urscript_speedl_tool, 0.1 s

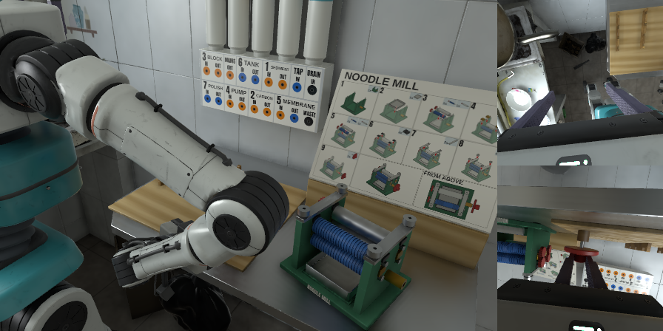R -14 505 647, 69 18 70, -71 0 70, 27. L -524 172 959, 0 100 0, 87 0 -49, 128. Base. Camera 578, 1 47 88, 100 -2 0

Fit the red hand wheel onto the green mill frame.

speedl(in_tool([-0.089, 0.000, -0.016, 0.00, 0.00, 0.00]), a=5) # right
rq_move(255) # right
speedl(in_tool([0.000, 0.000, 0.000, 0.00, 0.00, 0.00]), a=5) # left
rq_move(0) # left
set_base([0.000, 0.000, 0.00])
